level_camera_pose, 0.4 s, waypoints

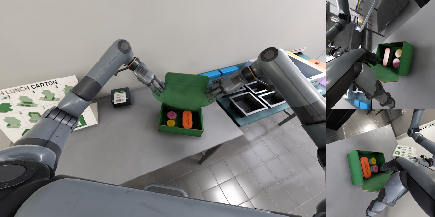R 286 431 427, -15 91 39, -90 4 -43, 96, tips 17 -13 122, 29 105 124, 6 107 124, -18 107 121. L -62 430 479, 25 91 32, -74 -3 67, 96, tips 17 13 122, 29 -106 123, 6 -107 125, -18 -107 121. Base. Head 8 52. Camera 1444, 0 79 61, 100 0 0
R571608357485591539410504457096t500500500i500500500m500500500r500500500 L484608370525591532426497567096t500500500i500500500m500500500r500500500 B500500500 E500500

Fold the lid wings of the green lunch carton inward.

R570607359486590540413508451096i500501500 L486607372525591534430493571096i500501500
